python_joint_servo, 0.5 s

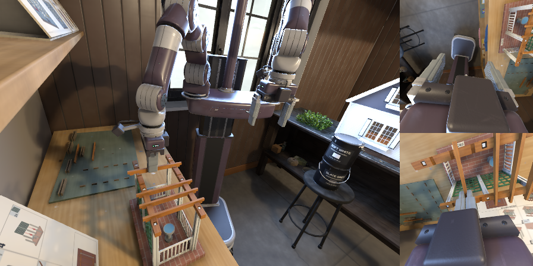R joints 23 31 27 89 -1 33 -129, 440 -355 1080, -1 -1 -100, 96 28 -1, 5. L joints -28 17 13 94 0 56 28, 415 0 1243, 0 0 -100, 0 -100 0, 94. Torso joints 897. Base. Camera 900 -308 1448, -87 17 -46, 14 98 11
right.servo_j([0.408, 0.542, 0.467, 1.549, -0.014, 0.583, -2.255])
right.gripper.move(0.005)
left.servo_j([-0.490, 0.295, 0.234, 1.642, -0.002, 0.971, 0.491])
left.gripper.move(0.094)
torso.move(0.897)
base.move(0.000, 0.000, 0.000)

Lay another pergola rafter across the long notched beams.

right.servo_j([0.376, 0.558, 0.457, 1.527, 0.008, 0.600, -2.302])
right.gripper.move(0.000)
left.servo_j([-0.490, 0.294, 0.234, 1.643, -0.001, 0.971, 0.490])
